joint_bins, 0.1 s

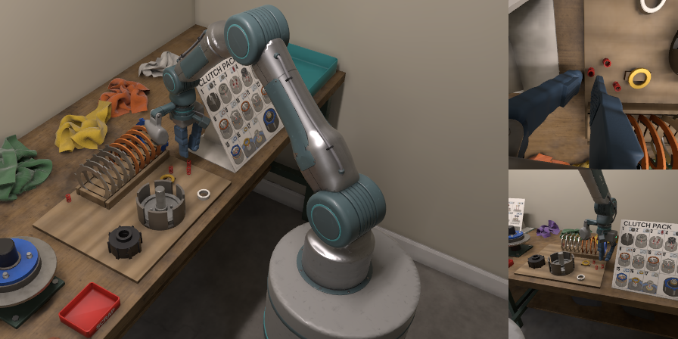R joints 3 43 93 0 44 -4, 623 -36 68, -2 0 -100, -2 100 0, 18. Torso joints 167. Base. Camera -407 745 1108, 52 -55 -65, -69 -72 5

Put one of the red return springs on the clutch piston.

128 128 128 128 128 128 52 128 128 128 128
